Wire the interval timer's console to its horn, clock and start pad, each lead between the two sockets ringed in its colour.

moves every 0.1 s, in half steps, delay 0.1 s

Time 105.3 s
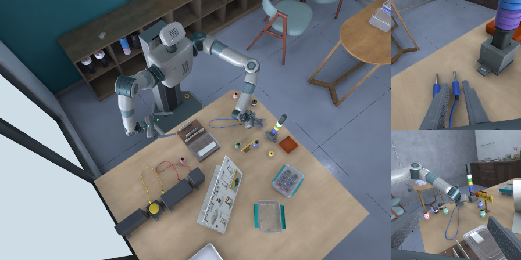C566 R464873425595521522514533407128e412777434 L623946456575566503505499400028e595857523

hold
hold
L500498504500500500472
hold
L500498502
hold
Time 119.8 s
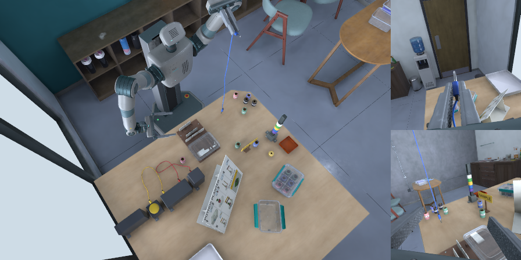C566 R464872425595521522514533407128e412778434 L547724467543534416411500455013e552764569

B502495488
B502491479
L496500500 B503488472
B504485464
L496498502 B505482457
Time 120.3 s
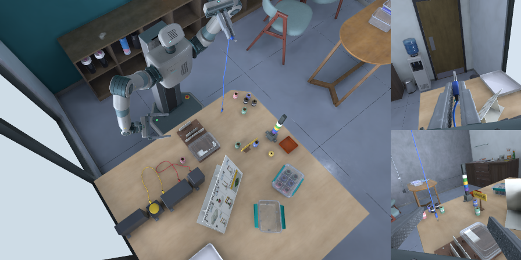C566 R455872421596521516509533406128e403778433 L540724459537534414408500460013e551764560

B506479450
B506476444
B506474438
B507472434
B508470429
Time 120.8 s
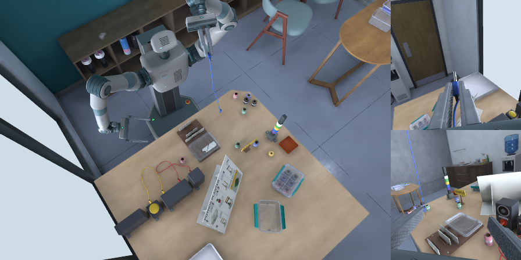C566 R417873412598521494487533406128e364778436 L508724429517534408402500482013e539764522

B508468425
B507467422
B507466421
B508466419
B508465418
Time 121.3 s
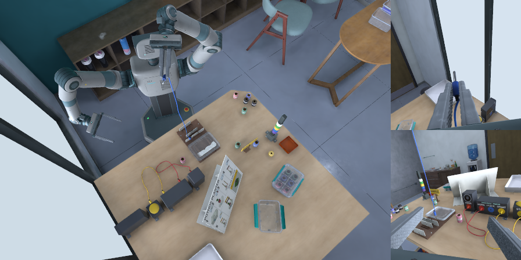C566 R370873413593521469463533413128e330778448 L463724405492534406400500508013e520764490

B508465419
B508466421
B508468422
B508469424
B507470428
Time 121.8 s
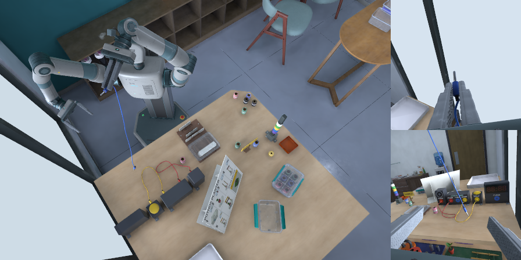C566 R318873429579521442438533428128e291778475 L404724394464534413408500538013e485764457

B507471433
B506473438
B506476443
B506479449
B505482456
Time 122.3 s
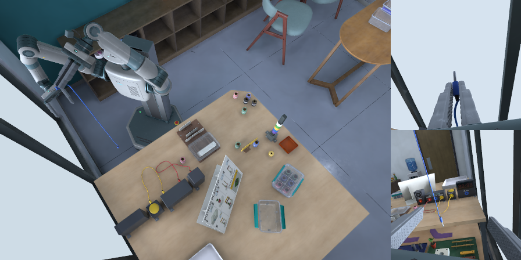C566 R281873454562521424422533446128e267777505 L355724398444534425420500560013e450764439

B504484463
B503487470
B503491478
B502495487
B501498494
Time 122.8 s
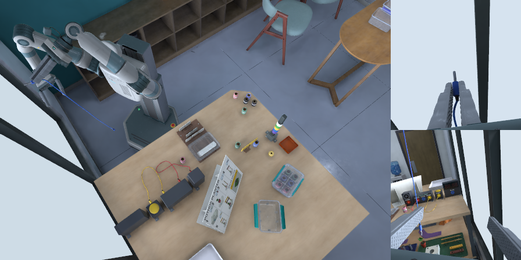C566 R265873471551521416416533457128e257777523 L331724406434534433429500570013e430764433

hold
hold
hold
hold
hold
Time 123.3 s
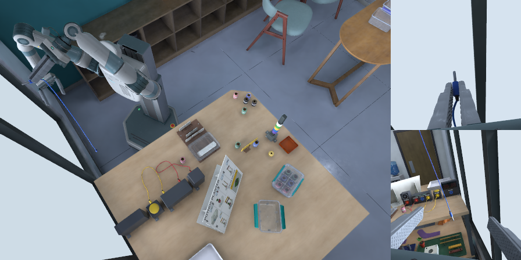C566 R264872472550521416415533458128e256778524 L330724406433534434430500571013e428764432

hold
hold
hold
hold
hold
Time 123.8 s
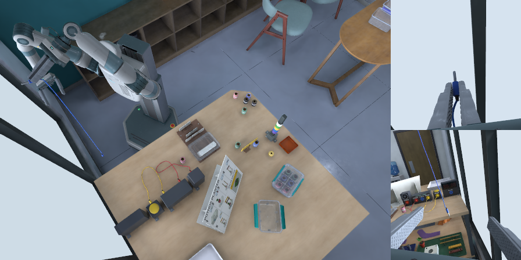C566 R264872472550521416415533458128e256778524 L330724406433534434430500571013e428764432

hold
hold
hold
hold
hold
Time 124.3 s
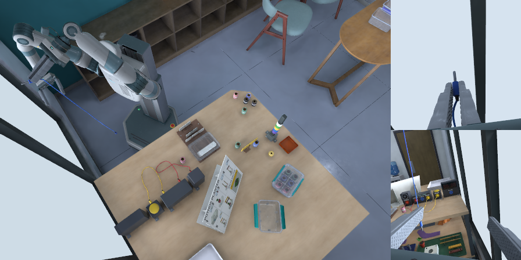C566 R264873472550521416415533458128e256778524 L329724406433534434430500571013e428764432

hold
hold
hold
hold
hold
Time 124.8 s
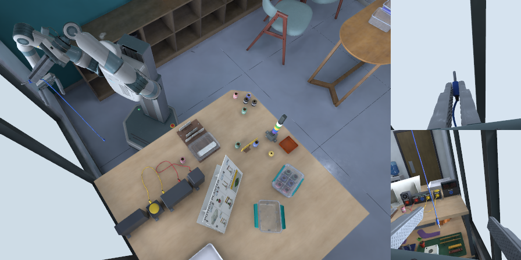C566 R264872472550521416415533458128e256778524 L329724406433534434430500571013e428764432

hold
hold
hold
hold
hold
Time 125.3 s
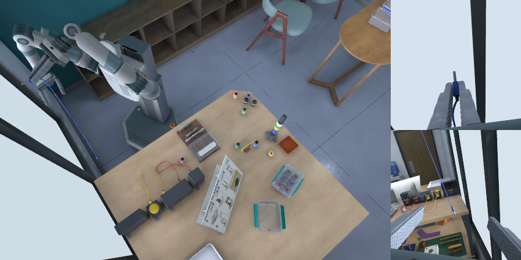C566 R264872472550521416415533458128e256778524 L329724406433534434430500571013e428764432

hold
hold
hold
hold
hold
